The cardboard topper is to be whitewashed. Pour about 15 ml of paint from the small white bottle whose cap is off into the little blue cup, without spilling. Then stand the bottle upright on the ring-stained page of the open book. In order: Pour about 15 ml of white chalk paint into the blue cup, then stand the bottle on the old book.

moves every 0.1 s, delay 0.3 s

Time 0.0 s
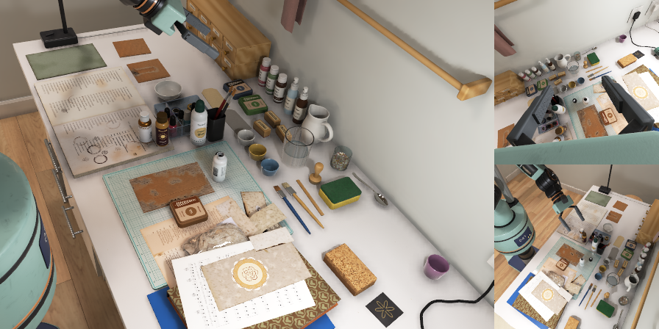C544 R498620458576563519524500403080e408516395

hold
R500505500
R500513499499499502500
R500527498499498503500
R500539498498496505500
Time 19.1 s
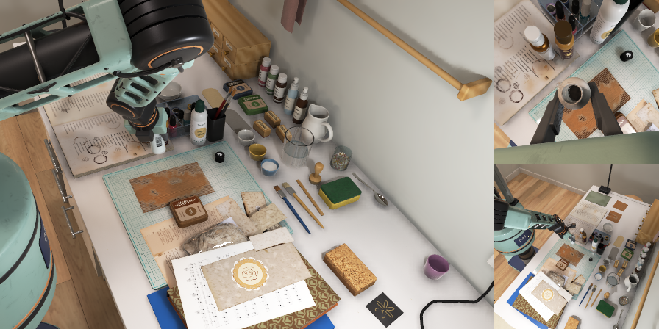C544 R466696467516588545599486494034e483569384

R441501533505509505500e501540546
R446504533505509504500
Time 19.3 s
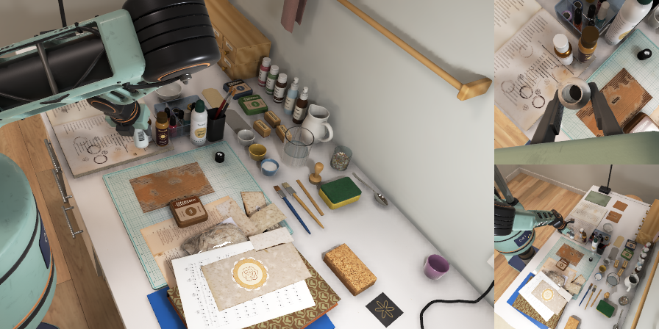C544 R455696471515587547599490487034e486576387

R452508531504508504500
R463514524503506503500
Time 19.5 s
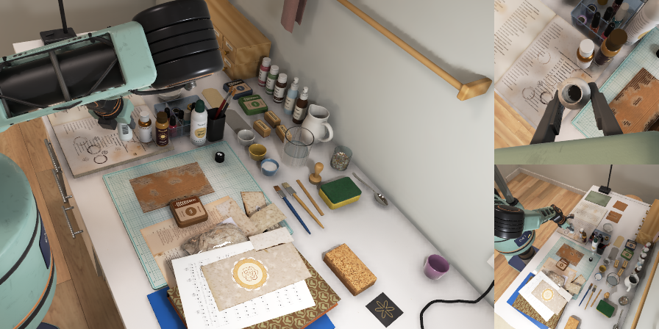C544 R445696477514586549598494481034e487583393

R474518517502504502500
R485520509
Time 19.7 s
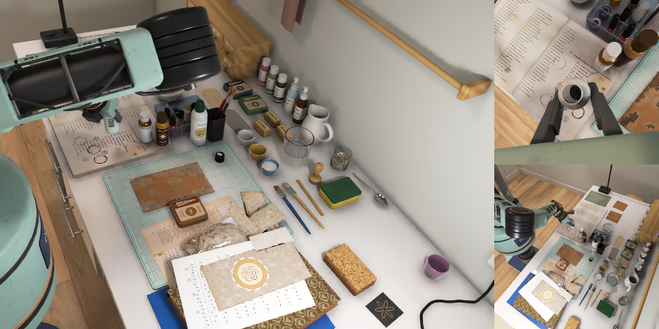C544 R436697483515585550597497476034e487590401

R494518504e500523508
R498511501e501515502
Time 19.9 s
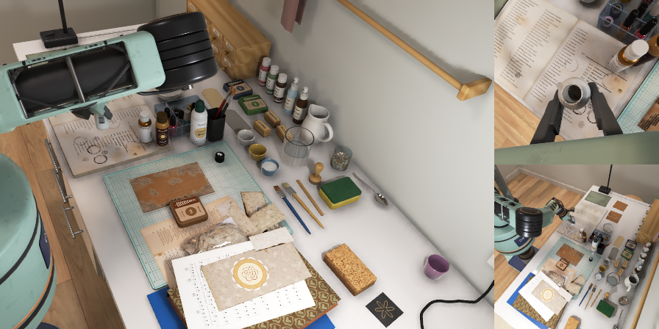C544 R430699488515585551596499472034e486596409

R500506499e502507499
hold
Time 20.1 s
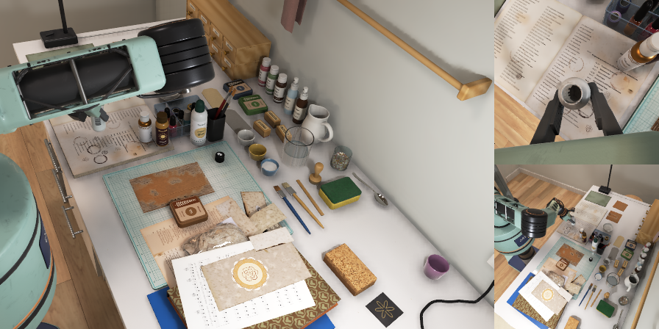C544 R427703489516584551596500471034e485601414

hold
hold
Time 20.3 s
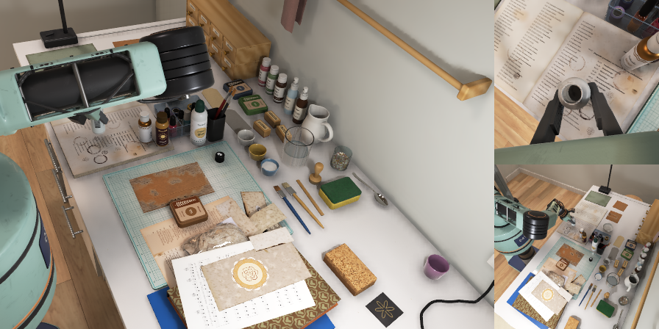C544 R427705489516584551596500471034e485604414

hold
hold
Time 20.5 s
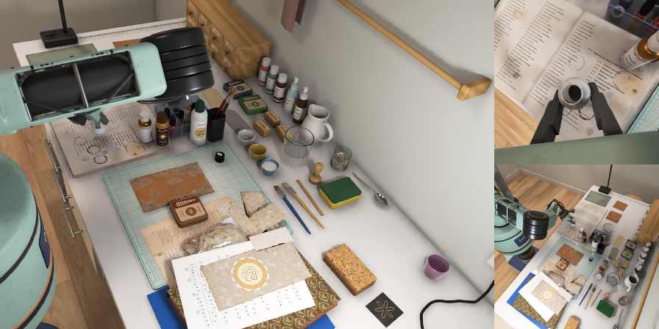C544 R427705489516584552596500471034e485604414

hold
hold
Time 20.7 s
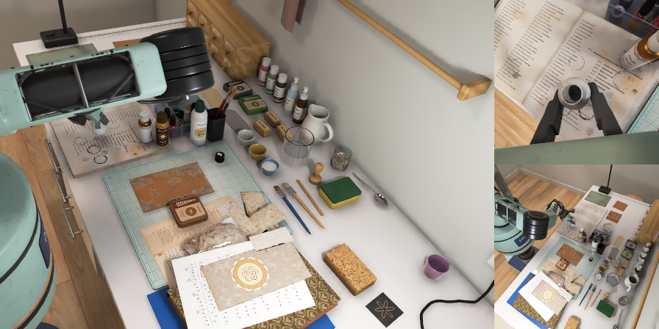C544 R427705489516584552596500471034e485604414

hold
hold
